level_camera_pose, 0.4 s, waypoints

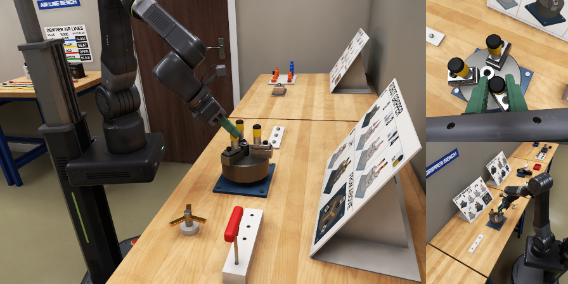R 27 329 790, 61 78 14, 22 0 -98, 23. Base. Camera 495, -3 41 91, 100 8 0
R507582448561578514522500402023 B500500500

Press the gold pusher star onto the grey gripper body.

R507581448561578514521500402037
